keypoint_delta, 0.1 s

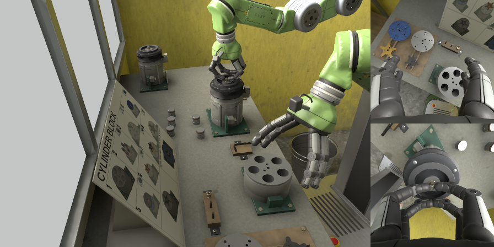R 117 461 932, 8 98 16, -88 -1 48, 8, tips 17 -12 131, 18 12 131, -18 5 129, -18 -5 129. L 180 439 471, -49 84 -24, -48 -3 87, 126, tips 18 74 147, 18 -74 147, -18 -74 147, -18 74 147. Base. Camera 637, -4 57 82, 100 8 0

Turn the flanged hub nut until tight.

R501500501494501504508501497t501504498i500493497m500495497r500505497 L500500501500499499500499499 B500500500
